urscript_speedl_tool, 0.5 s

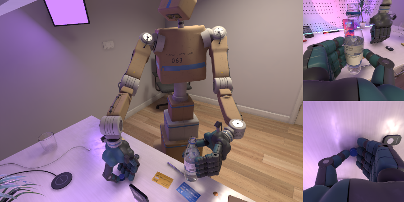R -185 612 511, -2 100 -1, 71 2 71, 22, tips 0 -26 180, 43 22 183, 14 22 183, -14 22 183, -43 22 183. L 137 527 490, -85 17 -49, -50 0 87, 52, tips 0 41 179, 43 -37 183, 14 -37 183, -14 -37 183, -43 -37 183. Camera 639, -3 44 90, 100 8 0

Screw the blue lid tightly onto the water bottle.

speedl(in_tool([-0.039, 0.013, -0.066, 0.01, -0.02, -0.10]), a=5) # right
rq_move(243) # right
set_thumb([0.000, 0.000, 0.000]) # right
set_index([0.000, 0.000, 0.000]) # right
set_middle([0.000, 0.000, 0.000]) # right
set_ring([0.000, 0.000, 0.000]) # right
set_little([0.000, 0.000, 0.000]) # right
speedl(in_tool([0.000, 0.000, 0.000, 0.00, 0.00, 0.00]), a=5) # left
rq_move(194) # left
set_thumb([0.000, 0.000, 0.000]) # left
set_index([0.000, 0.000, 0.000]) # left
set_middle([0.000, 0.000, 0.000]) # left
set_ring([0.000, 0.000, 0.000]) # left
set_little([0.000, 0.000, 0.000]) # left
